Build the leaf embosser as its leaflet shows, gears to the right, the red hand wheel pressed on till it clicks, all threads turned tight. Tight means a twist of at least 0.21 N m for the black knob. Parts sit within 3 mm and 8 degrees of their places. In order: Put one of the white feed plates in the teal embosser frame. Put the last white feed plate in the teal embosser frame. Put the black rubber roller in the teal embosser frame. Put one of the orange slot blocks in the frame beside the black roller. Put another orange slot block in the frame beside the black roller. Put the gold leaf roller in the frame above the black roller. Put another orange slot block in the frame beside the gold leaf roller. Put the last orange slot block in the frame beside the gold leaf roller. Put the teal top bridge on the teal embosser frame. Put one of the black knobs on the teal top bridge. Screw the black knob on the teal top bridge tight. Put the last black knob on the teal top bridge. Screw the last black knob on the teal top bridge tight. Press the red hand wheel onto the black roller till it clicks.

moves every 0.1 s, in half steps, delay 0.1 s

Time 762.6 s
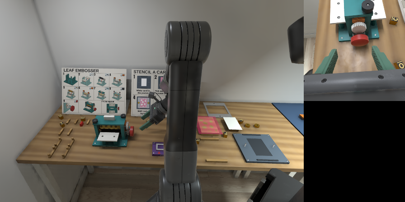C534 R487646411429571504505500600070e520530350

hold
R499500498
hold
hold
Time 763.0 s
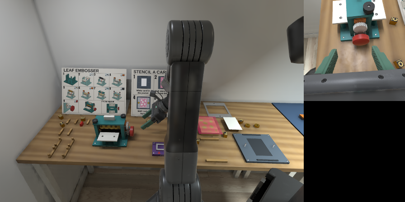C534 R488645410429571503505500600070e520530350

hold
R497500499
hold
hold
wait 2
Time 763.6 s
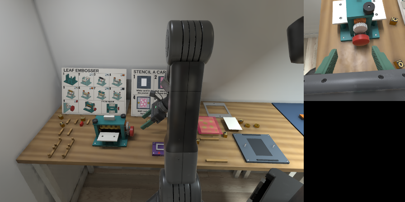C534 R488645410429571503505500600070e520530350

hold
hold
hold
hold
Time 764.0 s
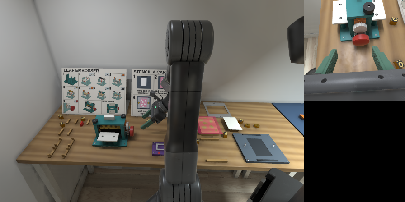C534 R488645410429571503505500600070e520530350

hold
hold
hold
hold
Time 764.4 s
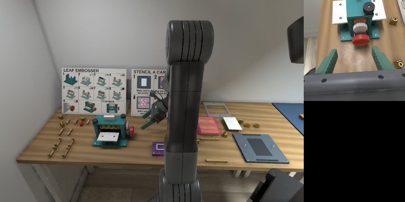C534 R488645410429571503505500600070e520530350

done
